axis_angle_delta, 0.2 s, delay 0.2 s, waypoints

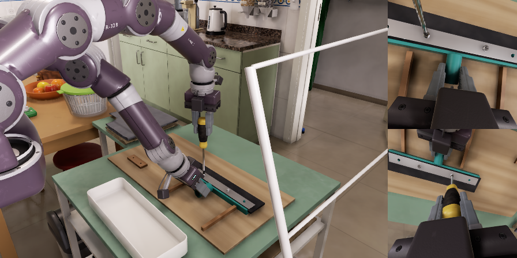R 598 -87 196, 2 0 -100, -43 90 -1, 29. L 541 -140 31, 56 -8 -82, -2 -100 9, 28. Base. Camera 21 -712 616, 59 68 -44, 75 -66 -1

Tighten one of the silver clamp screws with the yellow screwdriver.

right position: 0.0 0.0 0.4; rotation: -0.04 -0.04 1.00 3.9; gripper: 1.9
left position: 0.0 0.0 0.1; rotation: 0.75 0.26 -0.60 0.7; gripper: 2.1
base: 0.0 0.0 0.0
